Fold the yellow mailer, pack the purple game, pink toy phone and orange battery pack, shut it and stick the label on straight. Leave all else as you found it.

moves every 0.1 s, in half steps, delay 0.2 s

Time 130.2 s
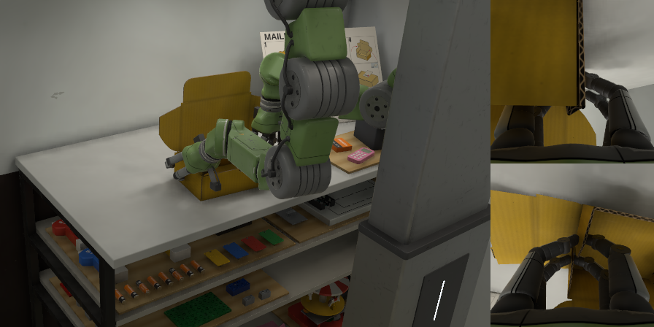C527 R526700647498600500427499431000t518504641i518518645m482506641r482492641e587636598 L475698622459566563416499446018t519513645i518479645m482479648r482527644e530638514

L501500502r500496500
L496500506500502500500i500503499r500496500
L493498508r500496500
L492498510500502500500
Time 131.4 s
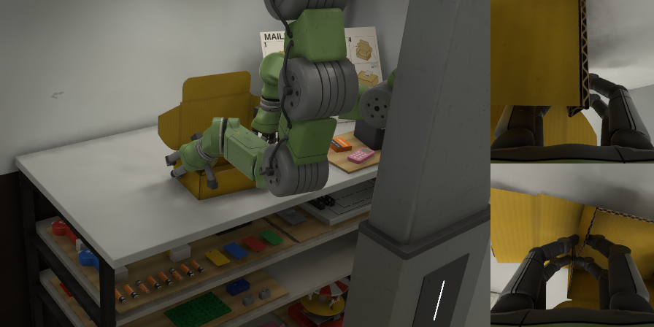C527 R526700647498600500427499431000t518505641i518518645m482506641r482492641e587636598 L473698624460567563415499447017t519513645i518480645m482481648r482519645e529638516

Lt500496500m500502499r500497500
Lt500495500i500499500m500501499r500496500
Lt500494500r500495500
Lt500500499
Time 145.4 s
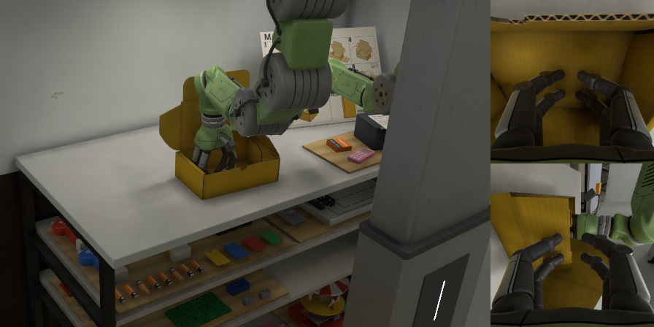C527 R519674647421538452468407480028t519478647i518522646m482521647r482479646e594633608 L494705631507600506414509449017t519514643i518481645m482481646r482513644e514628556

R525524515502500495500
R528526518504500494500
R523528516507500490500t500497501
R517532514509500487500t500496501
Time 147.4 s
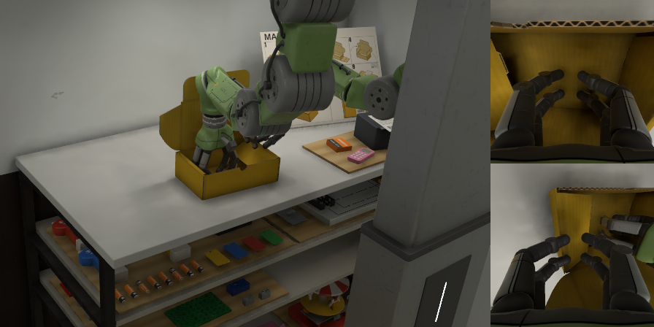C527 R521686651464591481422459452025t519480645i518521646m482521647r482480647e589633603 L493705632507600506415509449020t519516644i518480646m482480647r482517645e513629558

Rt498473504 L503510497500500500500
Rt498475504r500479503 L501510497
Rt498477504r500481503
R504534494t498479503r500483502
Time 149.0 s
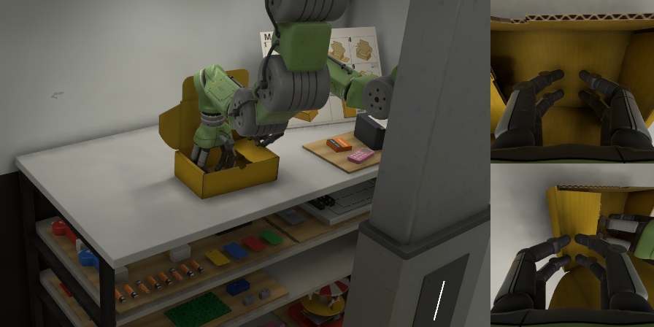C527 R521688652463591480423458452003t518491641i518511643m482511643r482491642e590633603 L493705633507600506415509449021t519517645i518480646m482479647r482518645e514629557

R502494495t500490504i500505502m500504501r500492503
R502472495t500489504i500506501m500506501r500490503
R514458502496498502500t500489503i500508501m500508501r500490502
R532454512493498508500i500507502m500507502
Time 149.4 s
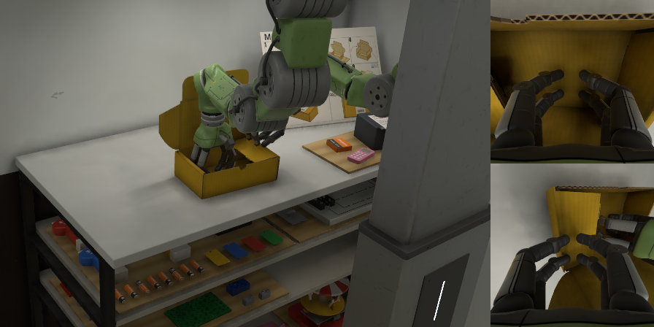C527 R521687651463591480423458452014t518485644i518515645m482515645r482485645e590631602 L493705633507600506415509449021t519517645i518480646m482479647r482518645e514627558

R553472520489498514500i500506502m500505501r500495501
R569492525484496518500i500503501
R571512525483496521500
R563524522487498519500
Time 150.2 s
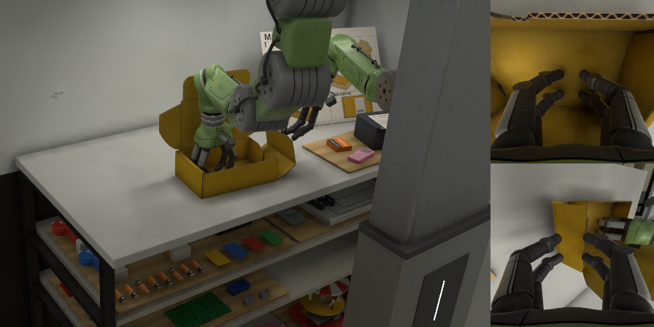C527 R541682659447578466434438458032t518477646i518524647m482524647r482477647e597630606 L493705633506600506415508449022t519517645i518480646m482479647r482518645e514627558

hold
Ri500499500 L500516496
R501502497 L500524496
hold
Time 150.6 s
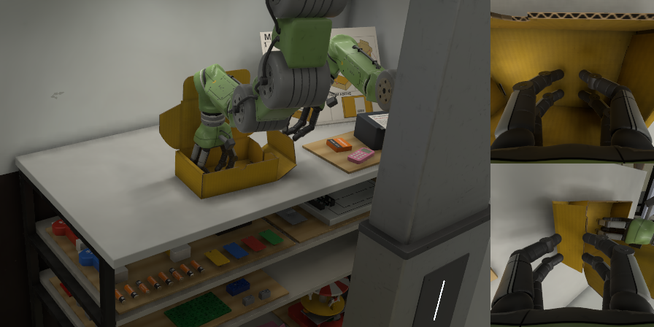C527 R540682658448578466434438458031t518477646i518524646m482524647r482477647e597630606 L493705633506600506415509449021t519517644i518480646m482479647r482518645e514627558

L503524497
hold
Ri500499501
hold
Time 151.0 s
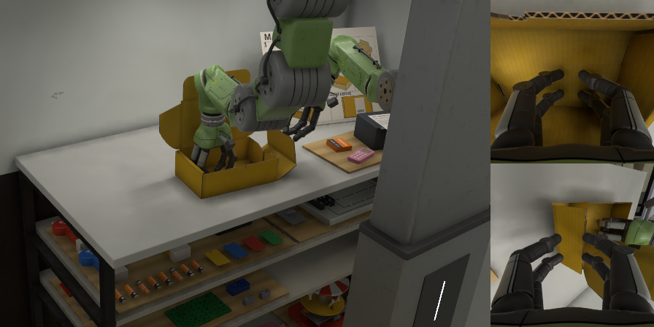C527 R541682658448578466434438458031t518477646i518523646m482524647r482477647e597630606 L493705633506600506415508449021t519516644i518480646m482479647r482517645e513627558

hold
hold
R506516508492500510500 L503524497
R513530514486502522500
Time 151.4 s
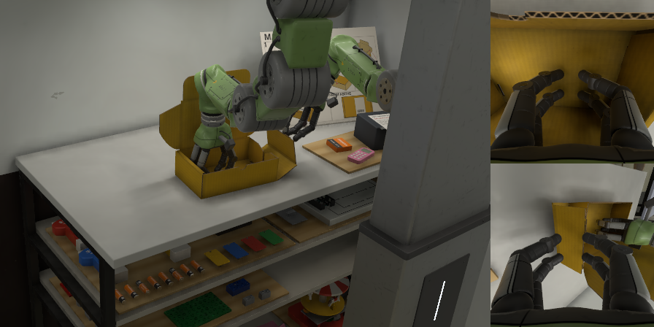C527 R541682658448578466434438458031t518477646i518523647m482524647r482477647e597630606 L493705633506600506415508449021t519516644i518480646m482479647r482517645e514627558

R513538518484504527500
R510542517482504528500 L503524497
R501548511484502527500i500499499
R487552501486502526500
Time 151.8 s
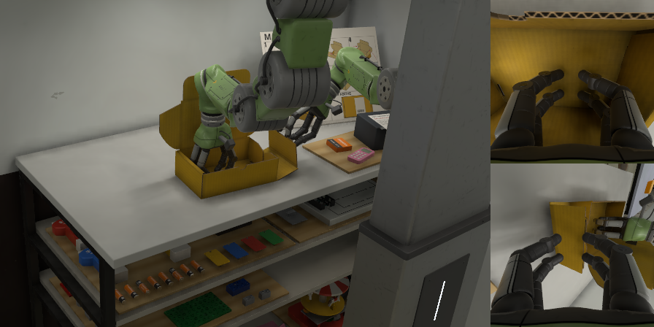C527 R543688660435565460445424466031t518477646i518523647m482524647r482477647e598631614 L493705633506600506415508449021t519516644i518479646m482479647r482517644e514627558

R475538494490502520500i500500499
R470522487491502513500m500496499
R469510486493500510500i500493499m500492498
R472500487495500509500i500493499m500491498 L502526495
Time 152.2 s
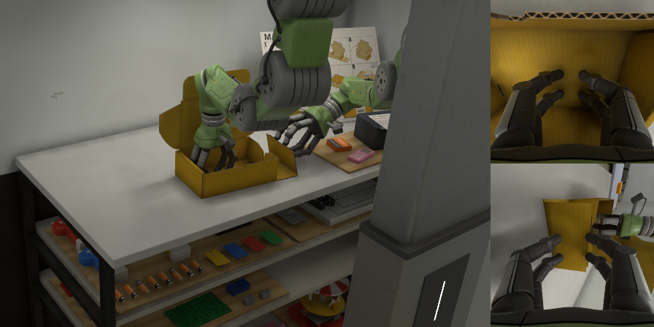C527 R539696659424546453461411476035t518477646i518528647m482530648r482477647e597630623 L493705633506600506415508449020t519516644i518479646m482479647r482517644e513627558

R474490488494502507500i500498500m500497499r500501500
R480482490495502504500t500504500i500495499m500495499r500507499
R481480491t500506499i500493498m500492498r500510497
R477480493t500503499i500495498m500494498r500506498
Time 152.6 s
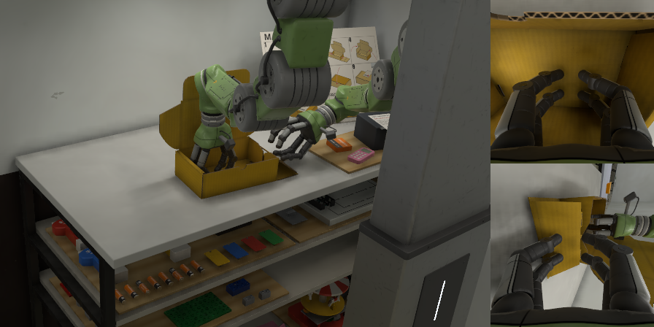C527 R535695657422540452466408480028t518478646i518522646m482522646r482477646e596631622 L493705633506600506415508449020t519516644i518479646m482479647r482517644e513627558

R474482492503500497500t500494501i500505501m500505501r500494501
R472486491506500493500t500491502r500492502
R473490488508500488500t500491503
R474492486510500482500i500502501
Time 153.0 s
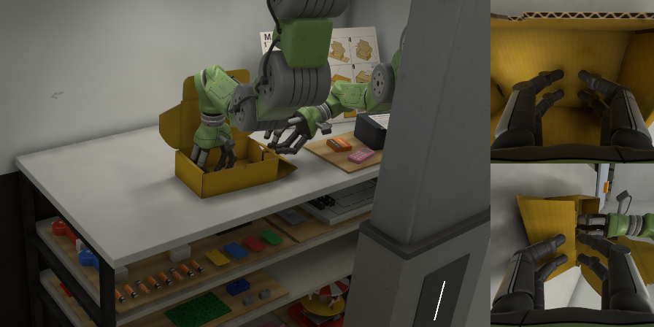C527 R531690655422542453464409479023t518481645i518520645m482519645r482481645e595632617 L493705633506600506415508449020t519516644i518479646m482479647r482517644e513627558

R474494486512500479500t501495502
R477496489512500479500
R486500493508500488500
R493502499
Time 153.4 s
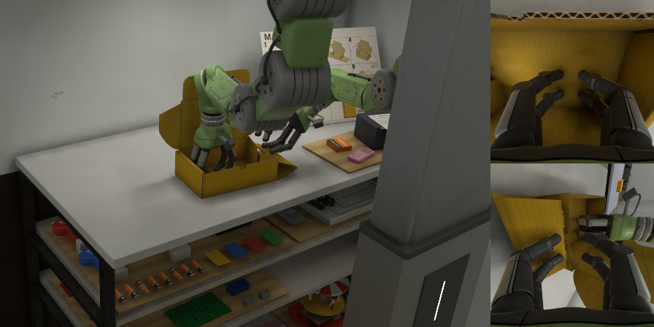C527 R525689652430558457451418470033t519475647i518524647m482524646r482477646e594632610 L493705633506600506415508449020t519516644i518479646m482479647r482517644e513627558

Rt500499500 L503524497
hold
R498498501500500500500
R508474507505500491500t499500500
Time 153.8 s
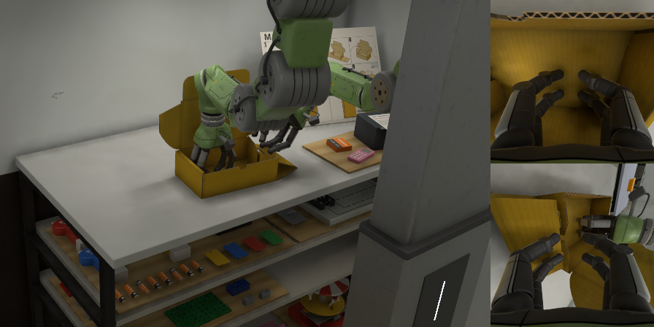C527 R525689652431559458449419469033t519475647i518524647m482524646r482477646e594632609 L493705633506600506415508449020t519516644i518479646m482479647r482517644e513627558

R521446517510500484500
R531434523508498488500
R539440526502498495500t500501500
R551460534
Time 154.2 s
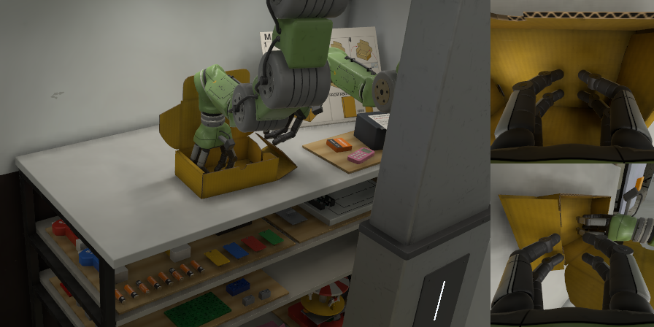C527 R530677655436567461443426465033t518475647i518523647m482524646r482477646e595630607 L493705633506600506415508449020t519516644i518479646m482479647r482517644e513627558

R560486539499500498500t500502500
R553518535
R539538526
R519530513
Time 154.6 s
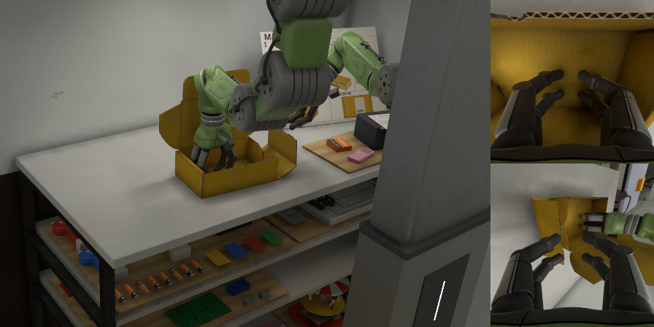C527 R541675662437567461443426465031t518477647i518523647m482524646r482477646e598628611 L493705633506600506415508449020t519516644i518479646m482479647r482517644e513627558

R504512505
hold
hold
hold
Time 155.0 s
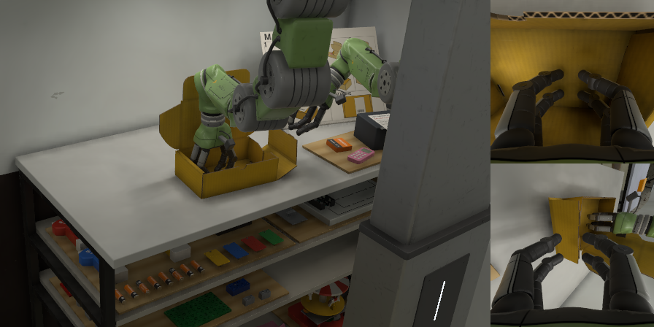C527 R544679663437567461443426465031t518477647i518523647m482524646r482477646e598628613 L493705633506600506415508449020t519516644i518479646m482479647r482517644e513627558

hold
R497502503
R498504505
hold
hold
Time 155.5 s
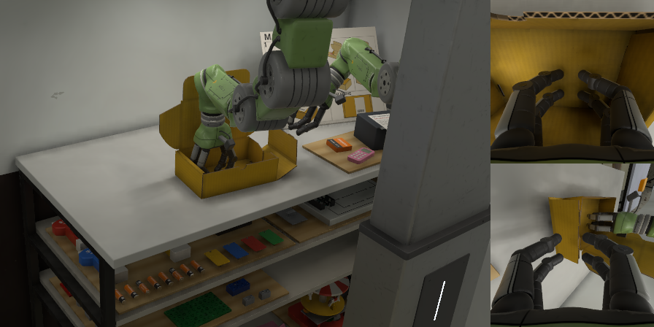C527 R544679664437567461443426465031t518477647i518523647m482524646r482477646e598628613 L493705633506600506415508449020t519516644i518479646m482479647r482517644e513627558

Ri500508500m500506501
Ri500515502m500515502
Ri500515502m500515502
Ri500516501m500515501
Ri500516500m500516500
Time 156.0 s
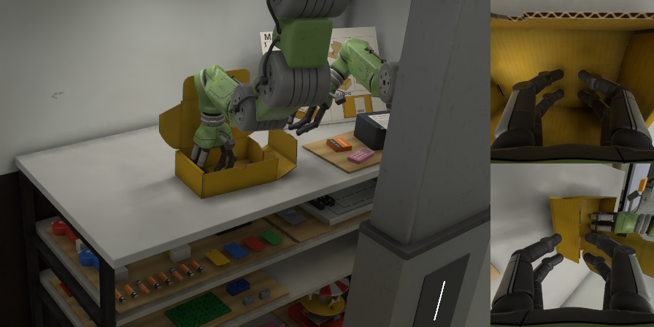C527 R544679664437567461443426465043t518477647i518536648m482535648r482477646e598628613 L493705633506600506415508449020t519516644i518479646m482479647r482517644e513627558

Ri500516499m500516499
Ri500516498m500516498
Ri500516497m500516497
Ri500514498m500513498
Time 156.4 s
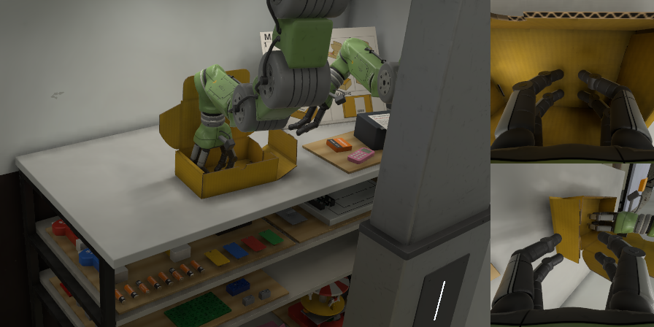C527 R544679664437567461443426465059t518477647i518552648m482551648r482477646e598628613 L493705633506600506415508449020t519516644i518479646m482479647r482517644e513627558

Ri500510498m500510499
Ri500508498m500507499
Ri500507499m500507499
R499506503i500506499m500506499
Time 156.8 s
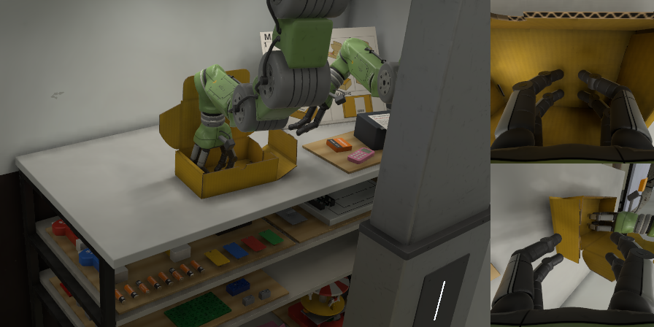C527 R544679664437567461443426465076t518477647i518569645m482568646r482477646e598628613 L493705633506600506415508449020t519516644i518479646m482479647r482517644e513627558

R499530503496500506500i500505499m500506499
R499554503491500515500i500506499m500506499
R499562503490500516500i500505499m500506499
R499556503491500513500i500505498m500506498
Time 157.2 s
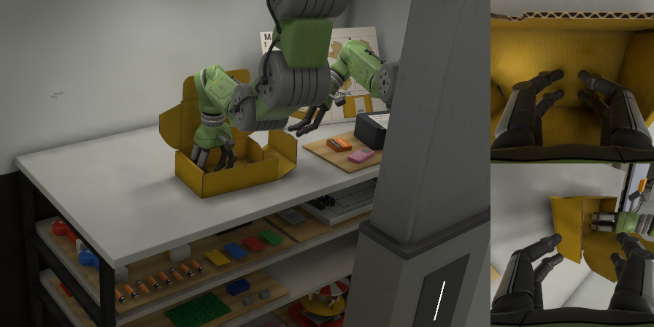C527 R544685664433562459447422467084t518477647i518577644m482576644r482477646e598629616 L493705633506600506415508449020t519516644i518479646m482479647r482517644e513627558

R499534503i500506497m500506497
R498512501501502502500m500507497
Rm500505498
Ri500503499
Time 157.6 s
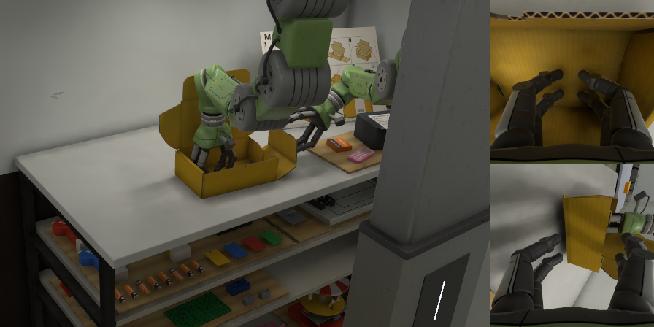C527 R544693664430556456452417471090t518477647i518583642m482582642r482477646e598630621 L493705633506600506415508449020t519516644i518479646m482479647r482517644e513627558

hold
hold
R493522499
R487540495
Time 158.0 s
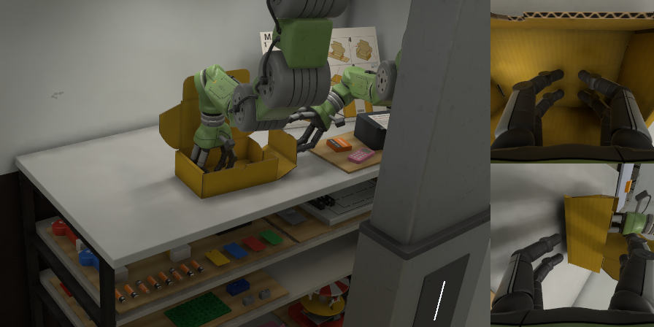C527 R544693664429556457452417471094t518477647i518587640m482586641r482477646e598630620 L493705633506600506415508449020t519516644i518479646m482479647r482517644e513627558

R481534491
R474518488
R471508485
R473502484
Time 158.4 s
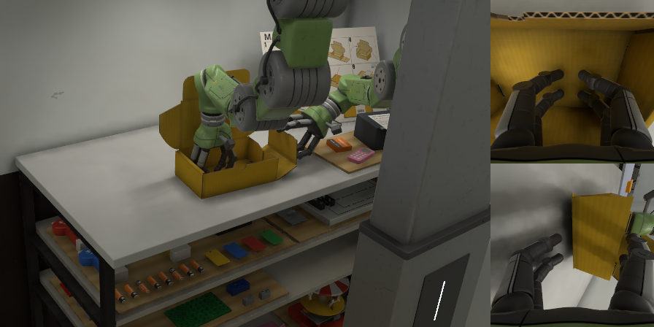C527 R540699662429556457452417471094t518477647i518587640m482586641r482477646e597631621 L493705633506600506415508449020t519516644i518479646m482479647r482517644e513627558

R475500485498500501500
R477496489497500503500
R484488494495500509500
R490484498494500511500
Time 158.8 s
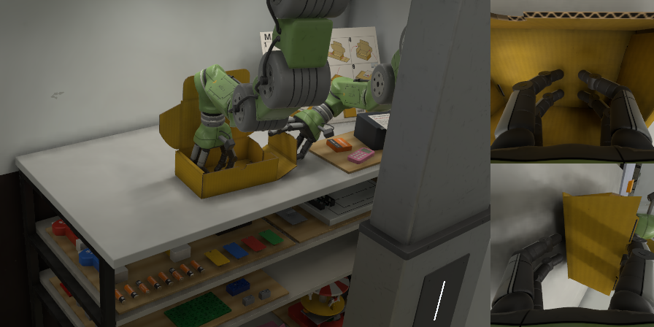C527 R535699659429556456452417471094t518477647i518587640m482586641r482477646e595632618 L493705633506600506415508449020t519516644i518479646m482479647r482517644e513627558

R488482499493500510500
R486480498494500507500
R480480496
R477480493
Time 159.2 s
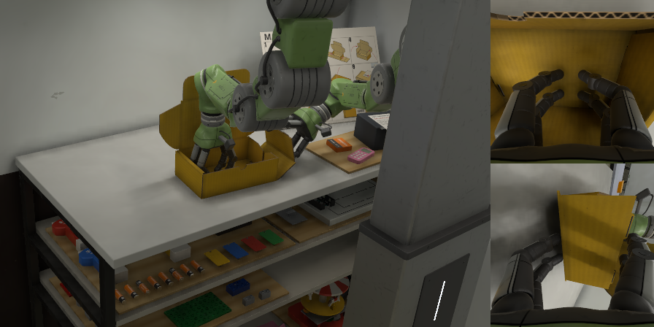C527 R533695657425548454459412475095t518476647i518587640m482586641r482476646e595631619 L493705633506600506415508449020t519516644i518479646m482479647r482517644e513627558

R476482491501500497500
R475486489504500494500
R473490484508500488500
R473492484511500482500
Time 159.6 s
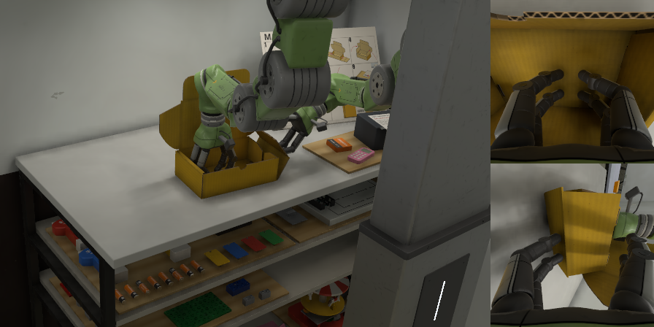C527 R528691655427551455457414474095t518476647i518587640m482586641r482476646e594632615 L493705633506600506415508449020t519516644i518479646m482479647r482517644e513627558

R481496491508500488500
hold
hold
hold
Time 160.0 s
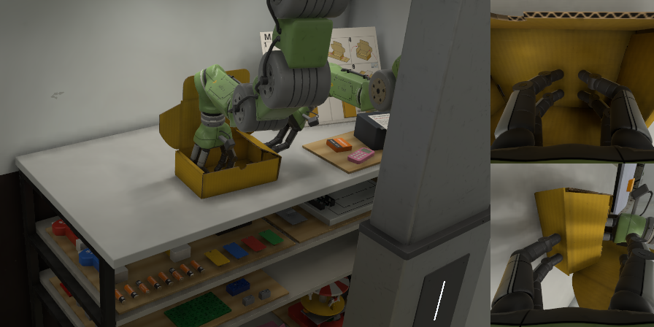C527 R524690653431559458450419469095t518476647i518587640m482586641r482475646e594632611 L493705633506600506415508449020t519516644i518479646m482479647r482517644e513627558

Ri500488506m500488506
Ri500490504m500490504
Ri500485507m500485507
Ri500484505m500484505
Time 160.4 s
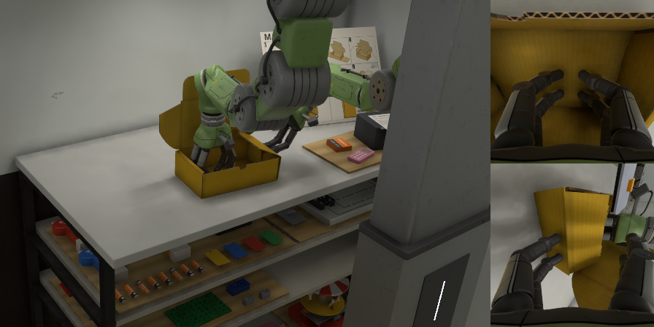C527 R525690653431559458450419469090t518476647i518581643m482581644r482475646e594632611 L493705633506600506415508449020t519516644i518479646m482479647r482517644e513627558

Ri500484505m500484505
Ri500484504m500484504r500502500
Ri500484503m500484503
Ri500484502m500484502
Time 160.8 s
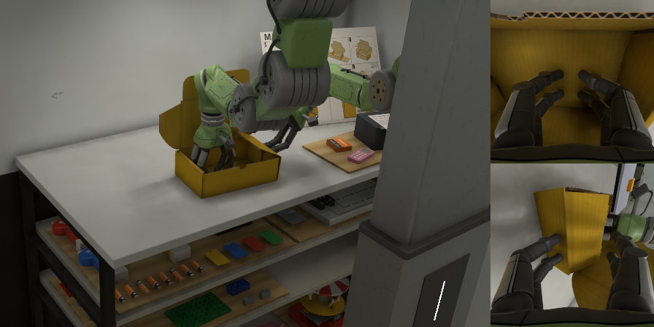C527 R525690653431559458450419469069t518476647i518561650m482560650r482475646e594632611 L493705633506600506415508449020t519516644i518479646m482479647r482517644e513627558

Ri500484502m500484502
hold
hold
R497504499503500497500
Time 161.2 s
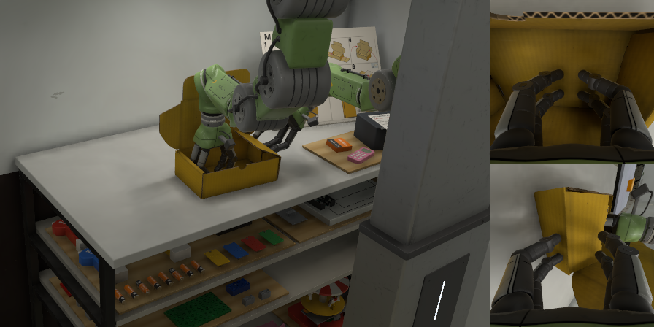C527 R525690653431559458450419469052t518476647i518544653m482544653r482476647e594632611 L493705633506600506415508449020t519516644i518479646m482479647r482517644e513627558

R497506499505500491500
R495504498507500486500
R492504497510500482500
R489506496514500478500i500494499m500496499
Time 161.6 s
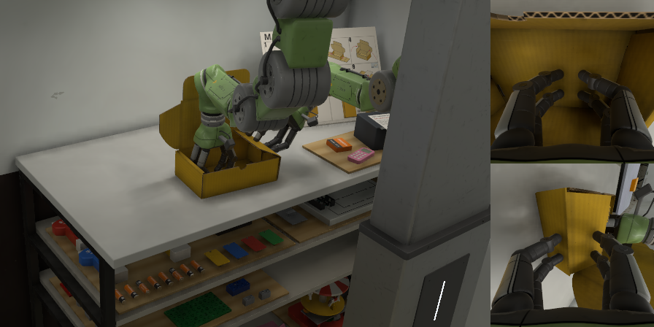C527 R524690653435564460445423467047t518477647i518540653m482540653r482477646e593632609 L493705633506600506415508449020t519516644i518479646m482479647r482517644e513627558

R489508496517500475500m500497499
R489512496516500473500m500497499
R492516497516500473500i500495498m500496498
R492522497517500470500i500494498m500495498
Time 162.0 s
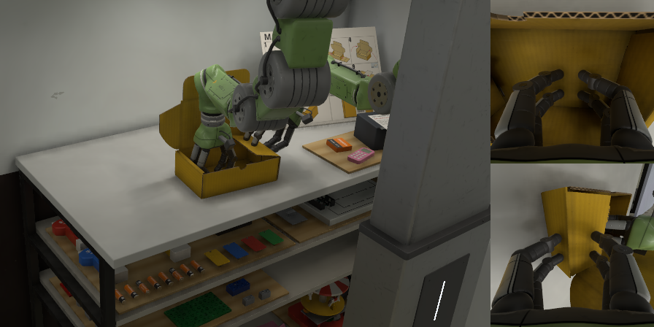C527 R523692652448579468433439459043t518477647i518536652m482537653r482477646e592632606 L493705633506600506415508449020t519516644i518479646m482479647r482517644e513627558

R490524498519500469500i500496499m500494498
R490526498521500468500i500499500m500493498
R492526497521500468500i500498500m500491498
R494526496518500467500
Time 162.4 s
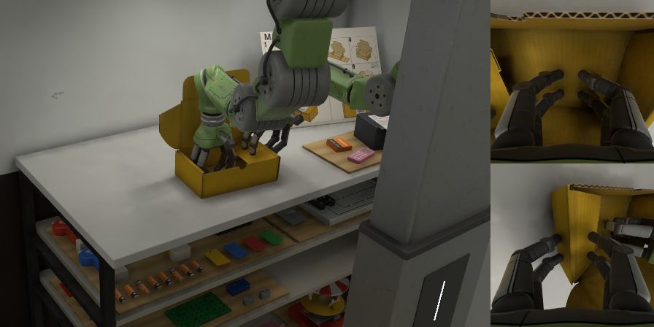C527 R522696652465591478422458452039t518477647i518532651m482532650r482477646e589632604 L493705633506600506415508449020t519516644i518479646m482479647r482517644e513627558

R496524500520500471500m500492498
R497514503526502486500m500492497
R499504503525502502500m500493497
Rm500493497
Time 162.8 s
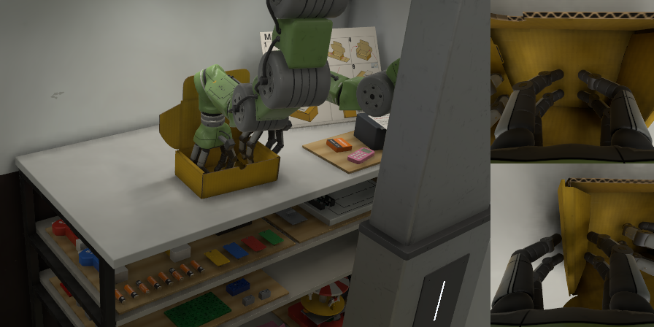C527 R521701651485599493416484448038t518477647i518531651m482526648r482477646e586632601 L493705633506600506415508449020t519516643i518479646m482479647r482517644e513627558

Rm500492497
R500502504m500491497
R499502503500500500500m500491497
R500500504503502503500m500491497
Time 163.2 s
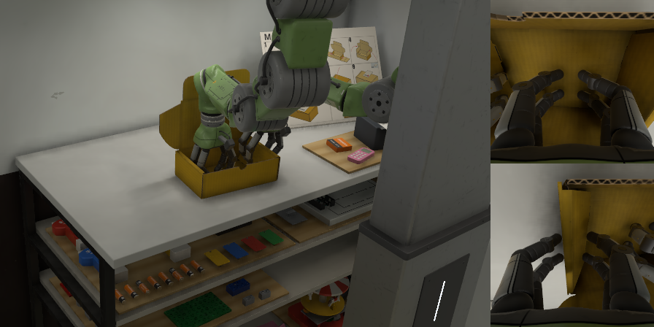C527 R521701652483599502416487447038t518477647i518531651m482523646r482477646e588633599 L493705633506600506415508449020t519515643i518479646m482479647r482517644e513627558

R501498506511504504500m500492498
R502498508521504508500m500493499
R502498508530502513500m500495500
R502498508534502515500m500497501
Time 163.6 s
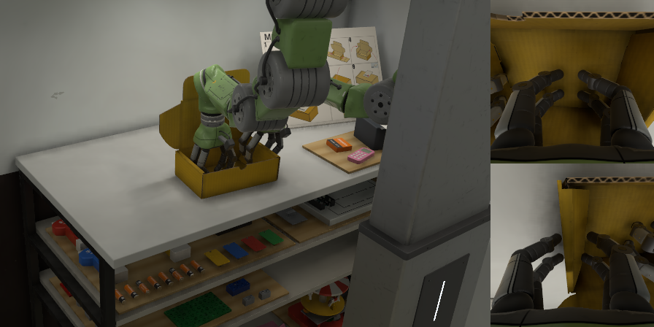C527 R521701652481598508416488448038t518477647i518531651m482521646r482477646e591634595 L493705633506600506415508449020t519515643i518479646m482479647r482517644e513627558

R501496506535504515500m500498501
R501498506535504515500m500498500
R500500509535504515500i500499500m500498499
R500500509535504515500m500498498
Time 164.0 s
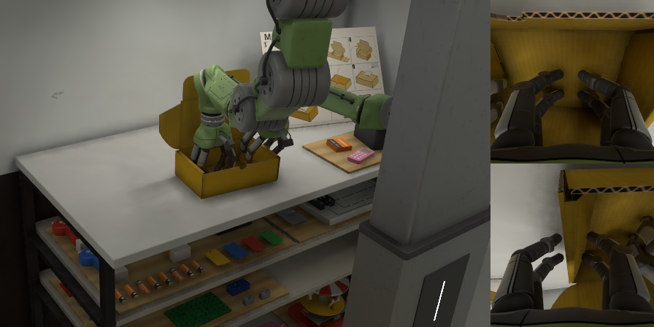C527 R521700654471589535416493447039t518477647i518531651m482523648r482477646e601637587 L493705633506600506415508449020t519515643i518479646m482479647r482517644e513627558

R500500509535502515500m500500498
R500500509537502514500m500501498
R499500507533502514500
R498502505518502510500m500501500
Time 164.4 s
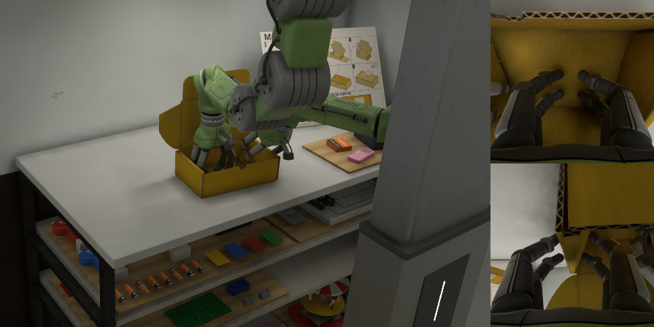C527 R521699656464576555415498447040t518477647i518533651m482522646r482477646e608638581 L493705633506600506415508449020t519515643i518479646m482479647r482517644e513627558

R499502503506500504500m500500501
hold
hold
R500504504t500505500i500486496m500498501r500503501
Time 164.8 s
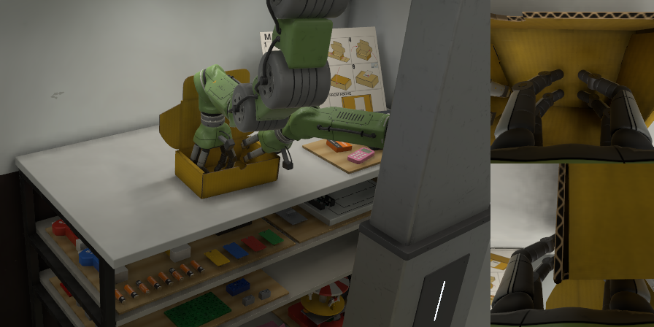C527 R521698656461567563415500448040t518477647i518533651m482523646r482477646e611639580 L493705633506600506415508449020t519515643i518479646m482479647r482517644e513627558

Rt500506499m500496500r500505500
R499504503t500506500m500495500r500505500
Rt500505500i500492498m500495500r500506500
Rt500505500i500493498m500495500r500505500
